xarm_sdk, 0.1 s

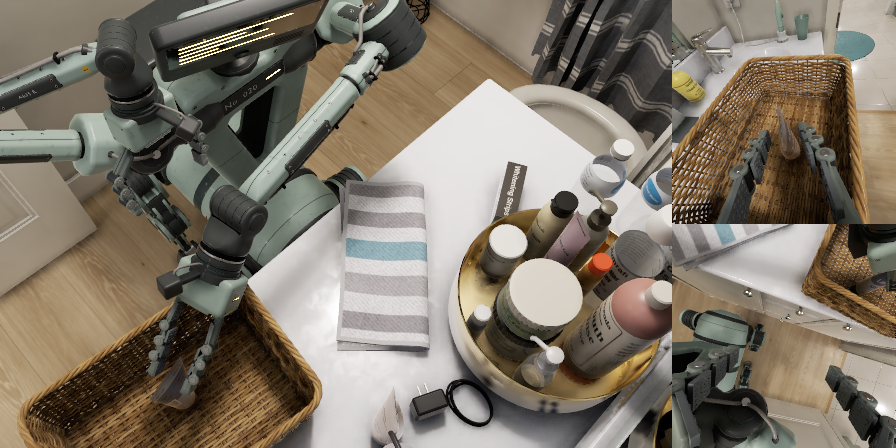R 230 -247 171, 21 -9 -97, 9 -99 11, 116. L 444 -411 127, 23 -75 -62, -96 -28 -1, 42. Camera 760 -420 1016, -33 32 -89, 69 72 1
right.set_servo_cartesian([230.0, -246.6, 171.2, 173.3, -11.4, 6.5])
right.set_gripper_position(850)
left.set_servo_cartesian([444.0, -411.2, 127.4, -179.2, -51.6, -74.2])
left.set_gripper_position(305)

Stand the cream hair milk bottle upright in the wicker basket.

right.set_servo_cartesian([229.9, -246.4, 171.2, 173.3, -11.4, 6.5])
left.set_servo_cartesian([439.4, -394.4, 157.4, -179.2, -51.6, -74.2])
